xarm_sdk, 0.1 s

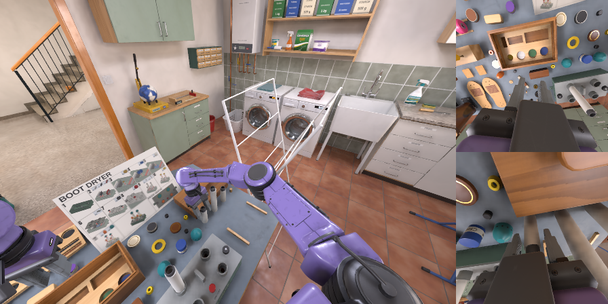R 554 -164 71, -32 -14 -94, 40 -91 0, 48. L 441 240 294, 1 0 -100, 0 -100 0, 30. Base. Camera 126 -44 743, 69 -41 -59, -50 -86 0
right.set_servo_cartesian([553.9, -163.7, 71.2, -180.0, 20.2, 23.9])
right.set_gripper_position(435)
left.set_servo_cartesian([440.5, 240.5, 293.9, 180.0, -0.3, -0.1])
left.set_gripper_position(269)
base.move(0.0, 0.0, 0.0)

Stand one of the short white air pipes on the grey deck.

right.set_servo_cartesian([553.8, -163.8, 71.2, -180.0, 20.1, 23.9])
right.set_gripper_position(73)
left.set_servo_cartesian([440.6, 240.6, 293.8, 180.0, -0.3, -0.1])
